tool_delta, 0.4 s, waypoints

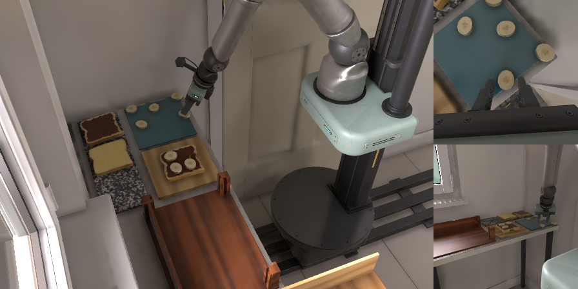R -104 1068 1206, -43 90 9, 22 0 98, 40. Base. Camera 1118, -1 72 70, 100 1 0

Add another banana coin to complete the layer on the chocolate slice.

R500501528498500503500
